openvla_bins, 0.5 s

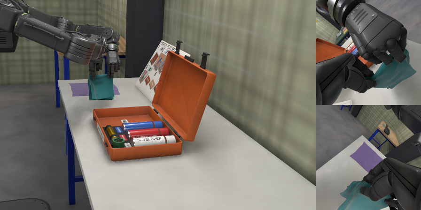R -303 -132 1765, -5 94 34, -25 -34 91, 0, tips 13 23 104, 20 36 103, 5 36 104, -8 36 47, -18 35 42. L -224 -136 1785, -4 95 30, -24 -30 92, 0, tips 13 -28 105, 21 -39 105, 5 -39 105, -8 -36 47, -18 -35 42. Base. Camera 607, 5 -95 -32

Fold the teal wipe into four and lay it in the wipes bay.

130 99 118 128 128 128 0 128 128 128 128 128 128 128 128 128 128 128 128 128 128 128 129 100 119 128 128 128 0 128 128 128 128 128 128 128 128 128 128 128 128 128 128 128 128 128 128
